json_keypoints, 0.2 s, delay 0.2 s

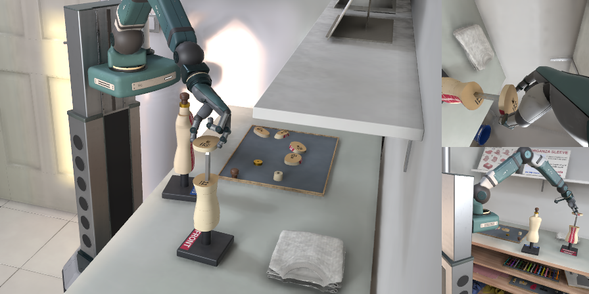R 722 -289 322, 19 -59 -78, 96 29 1, 39, tips 16 9 125, 14 82 126, 6 44 68. Base. Camera 1542 -1178 861, -60 68 -42, 74 67 3
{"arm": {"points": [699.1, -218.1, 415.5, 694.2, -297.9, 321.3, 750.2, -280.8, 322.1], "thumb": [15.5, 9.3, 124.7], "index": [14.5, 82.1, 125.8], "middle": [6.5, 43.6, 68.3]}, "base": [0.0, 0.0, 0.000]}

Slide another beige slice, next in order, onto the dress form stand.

{"arm": {"points": [699.3, -218.2, 397.9, 701.5, -295.8, 303.8, 743.5, -282.9, 304.4], "thumb": [15.8, 12.1, 124.6], "index": [15.5, 78.7, 125.7], "middle": [6.4, 43.6, 68.7]}}
